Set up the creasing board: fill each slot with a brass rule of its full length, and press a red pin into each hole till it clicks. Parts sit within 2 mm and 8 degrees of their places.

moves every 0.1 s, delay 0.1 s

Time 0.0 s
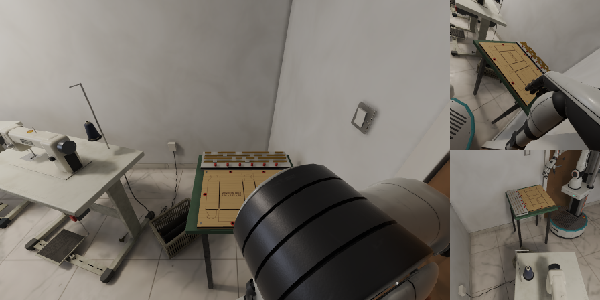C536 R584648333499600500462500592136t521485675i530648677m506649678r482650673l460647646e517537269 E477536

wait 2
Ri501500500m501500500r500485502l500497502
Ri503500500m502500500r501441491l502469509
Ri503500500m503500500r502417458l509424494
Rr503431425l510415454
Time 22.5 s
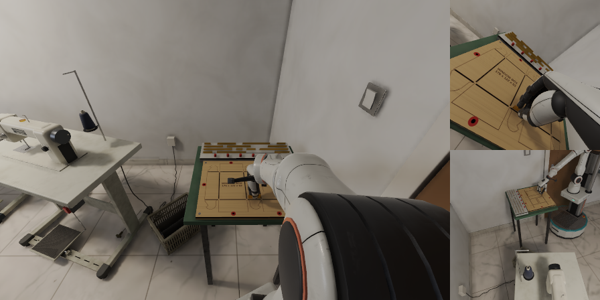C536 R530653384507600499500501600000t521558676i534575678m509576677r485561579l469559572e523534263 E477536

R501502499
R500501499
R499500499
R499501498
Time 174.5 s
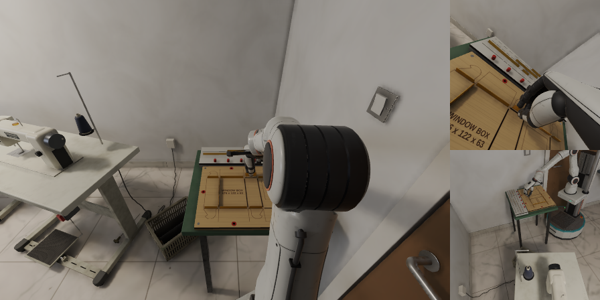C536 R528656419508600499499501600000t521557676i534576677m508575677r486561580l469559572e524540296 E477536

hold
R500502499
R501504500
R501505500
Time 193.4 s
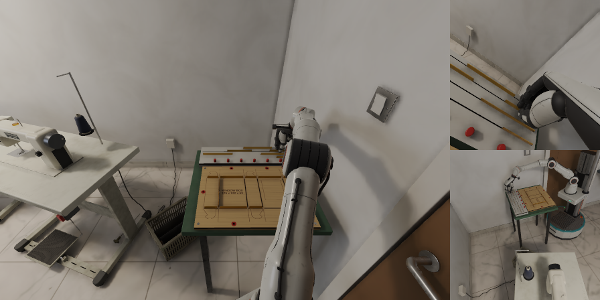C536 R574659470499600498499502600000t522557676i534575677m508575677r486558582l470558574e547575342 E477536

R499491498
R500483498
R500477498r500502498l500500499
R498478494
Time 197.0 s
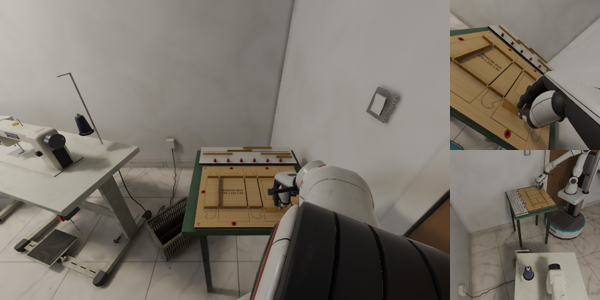C536 R552656370501600496491504600000t522557675i534576678m509574677r486561581l469559574e516538262 E477536

R499504487497494502500t501510497i499495498m500495498r500499503l501499503
R500508492t502515495i498493497m500493497r499500499l501500500
R500510497498498501500t501511496r499501496l500501497
R500509499t500503499i500498499m500499499
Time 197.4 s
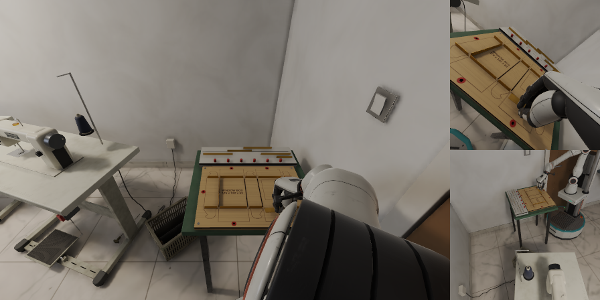C536 R552658366499600494485506599000t522561675i533574677m509573677r486560583l469558576e516538262 E477536

R500507500500500500500t500498501i501501501m499501501r500501496l500501497
R500505500t500498501r501500500l501500500
R500503500r500499503l501499502
Rt500503499i499498499m500498499r500499505l501499504
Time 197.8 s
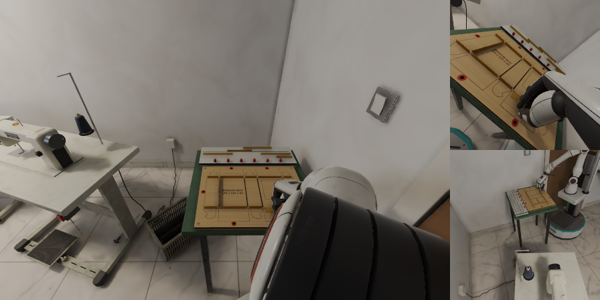C536 R552661366499600493485506599000t522559676i534575678m508574678r486560581l469558574e518538265 E477536

R500500500t501511496i498494498m500495497
Rt501516494i498492497m500492496r500500499l501500500
R500500500t501508497i499496498m500496498r500501496l500501497
Rt500499500i499500500m500500501
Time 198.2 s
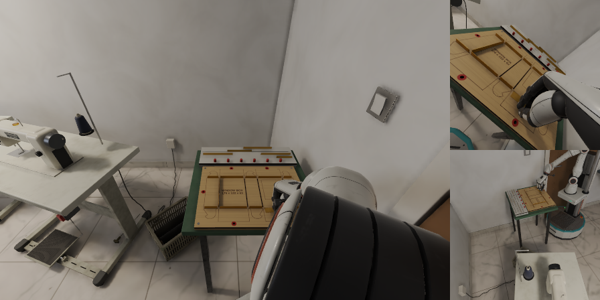C536 R552661366499600493485506599000t522561675i533573677m509572677r486560582l469558575e518538265 E477536

Rt500498500i500501500m500501500
Rm500501500r500500501l501500501
Rt500501500r500499503l501499503
R500501501r500499504l501499503
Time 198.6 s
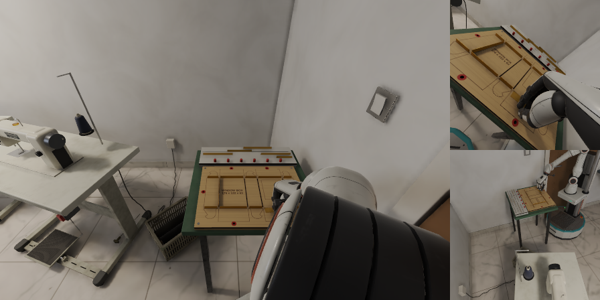C536 R552661366499600493485506599000t522559675i533574677m509573677r486560582l469559574e518538265 E477536

Rl501499503
R500500500m500499500
hold
Rr500499501
R500500502
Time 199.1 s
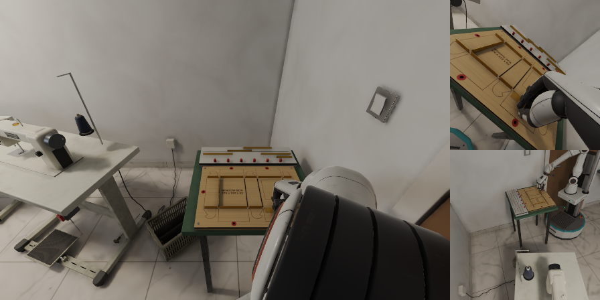C536 R552661366499600493485506599000t522559675i533574677m509573677r486559585l470557577e518538265 E477536

R500500504
R500500505
R500501505
R500501505
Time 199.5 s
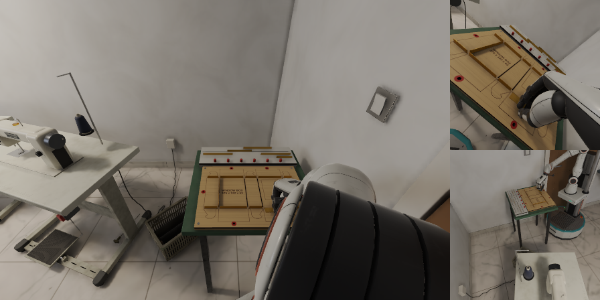C536 R552661368499600493485506599000t522559675i533574677m509573677r486558586l470557578e519538267 E477536

R500500505
R500500505
R500500505
R500500505
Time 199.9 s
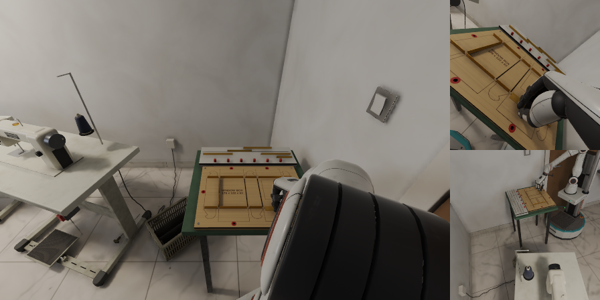C536 R552661370499600493485507599000t522559675i533574677m509573677r486558586l470557578e520537268 E477536

R500500505
R500500505
R500500505
R499500505
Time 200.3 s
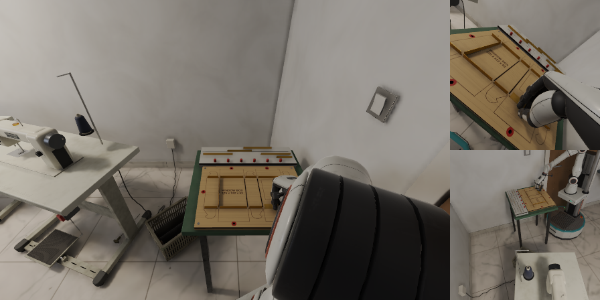C536 R552661373499600493485507599000t522559675i533574677m509573677r486558586l470557578e521537270 E477536

R499500505
R500500505
R500500505
R500500505
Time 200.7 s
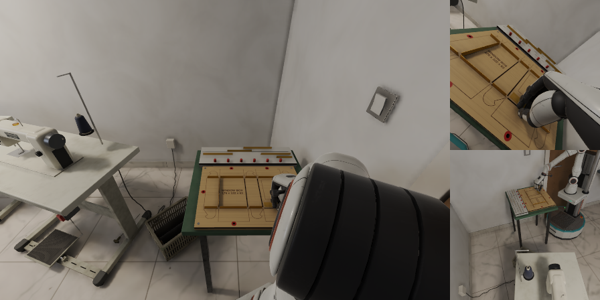C536 R552661375499600493485507599000t522559675i533574677m509573677r486558586l470557578e522537271 E477536

R500500505
R500500505
R500500505
R500500503
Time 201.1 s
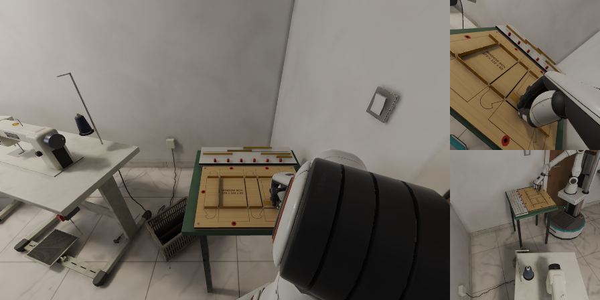C536 R552661377499600493485507599000t522559675i533574677m509573677r486558586l470557578e523537273 E477536

hold
hold
R500500501
R499500504500499500500
R499500508
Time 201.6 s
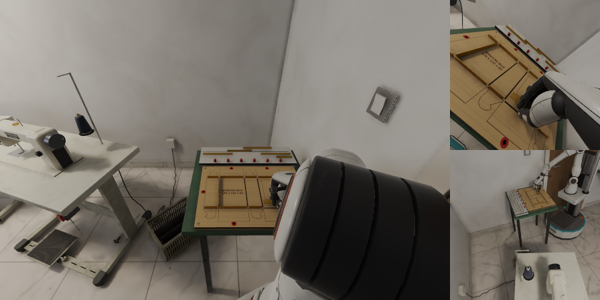C536 R552661378499600493485506599000t522559675i533574677m509573677r486558586l470557578e523537274 E477536

R500500511
R500500514
R500501516
R500500517
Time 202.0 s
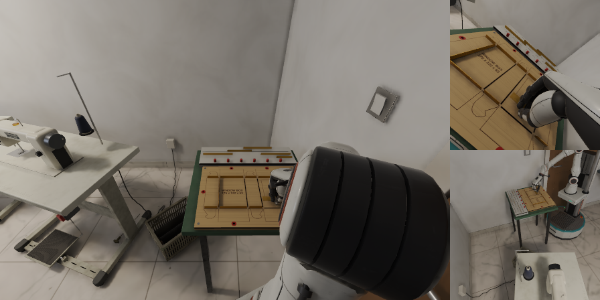C536 R552661384499600493484507598000t522559675i533574677m509572677r486558586l470557578e526538279 E477536

R499500516
R499500517t500501500
R500500517
R500500517
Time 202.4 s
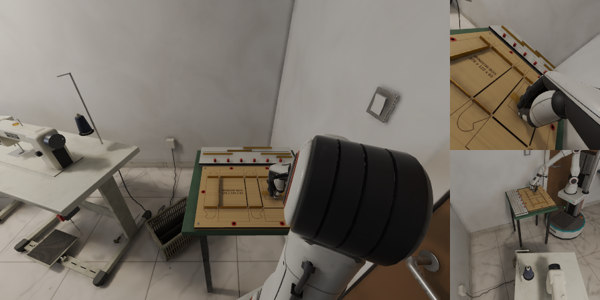C536 R552662392499600493484507598000t522558676i533574677m509572677r486558586l470557578e528538285 E477536

R500500516
R500500516
R500500517
R500500517
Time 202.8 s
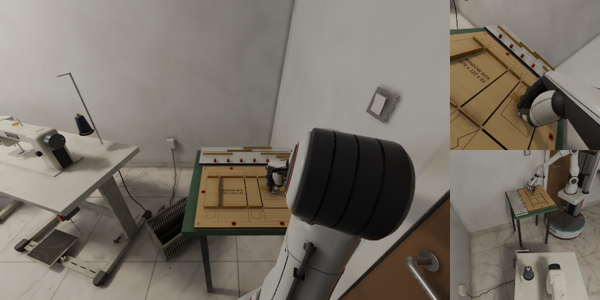C536 R551662399499600493484507598000t522558676i533574677m509572677r486558586l470557578e530539291 E477536

R500500516
R499500516
R499500517
R500500515
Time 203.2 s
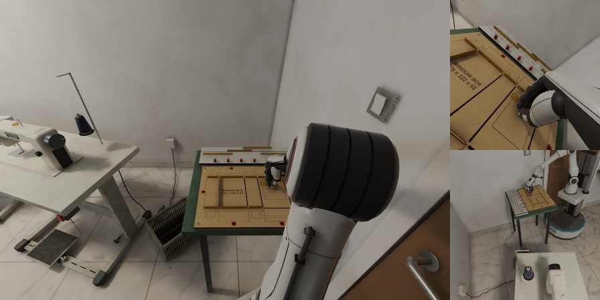C536 R551662406499600493484507598000t522558676i533574677m509572677r486558586l470557578e531540295 E477536

R500500512
R500500508
R500500505
R500498501
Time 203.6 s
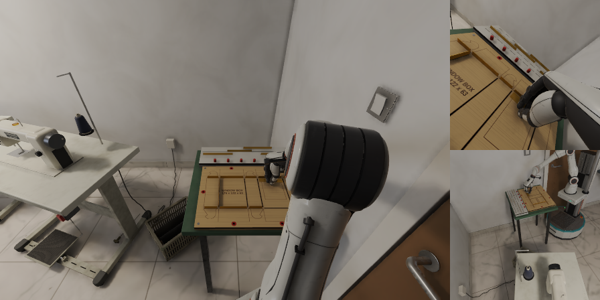C536 R551662411499600493484507598000t522558676i533574677m509572677r486558586l470557578e532542299 E477536

R499496499
R499491497
R500487497501501500500i500499500
R502486504503504500500
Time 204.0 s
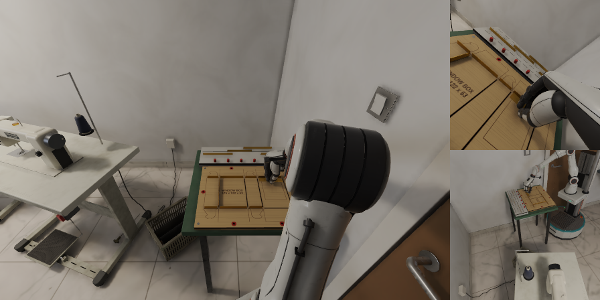C536 R551658410499600494484506599000t522559676i534575677m509573677r486558586l470557578e532541297 E477536

R503487513505508500500
R503489517506509500500
R503490515506509500500
R502494509504506499500
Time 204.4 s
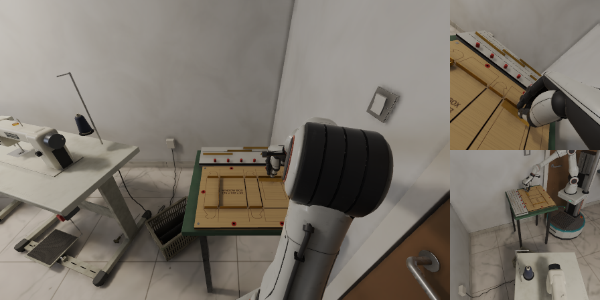C536 R553654417499600502497498600000t522559676i534574678m509573677r486558586l470557578e531541296 E477536

hold
hold
R500499499
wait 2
Rt500499500i500503501m500499499
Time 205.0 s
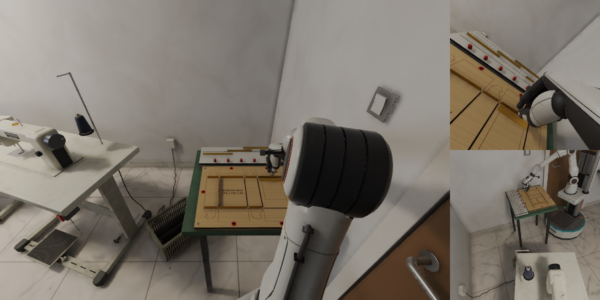C536 R553653418500600503499497600000t522559676i534574678m509573677r486558586l470557578e530541296 E477536

Rt499484504i500519505m499493492
Rt499463505i497546505m498482465r500500502l501499501
Rt500450503i493552501m499486442r500500503l500499502
Rt501451498i490546496m501497446r499501505l500500504
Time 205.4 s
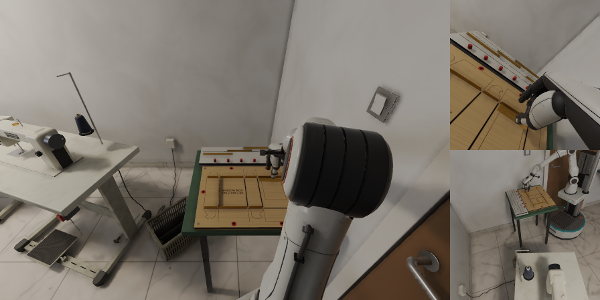C536 R553653418500600503499497600041t521524681i531617683m507554639r486558588l470556579e530541296 E477536

Rt501465496i491530494r499501504l500500504
Rt500477495i495517495r500500503
Rm501503495r500499502l500500502
Ri499503499l501499502
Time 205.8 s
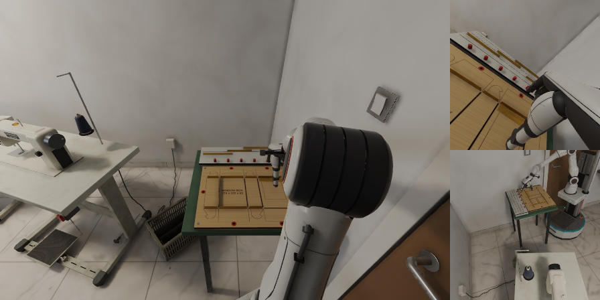C536 R553653418500600503499497600093t522488676i522645678m508559609r486559592l469556583e530541296 E477536

Rr500499502
Rt500506501i499495500
Rt500511501i500488501
Rt500513501i500489501
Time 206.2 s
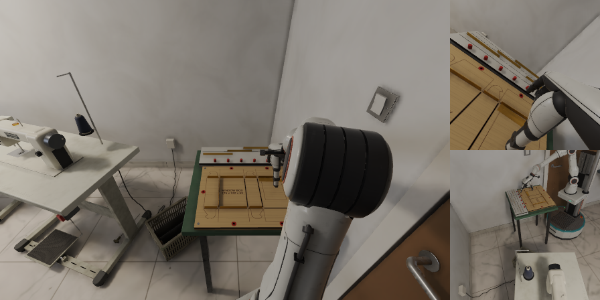C536 R553653418500600503499497600092t522489676i521642678m509561606r486557594l470555585e530541296 E477536

Rt500512500i500490500
Rt500512500i500488500
Rt500512500i500488500
Rt500512500i500488500
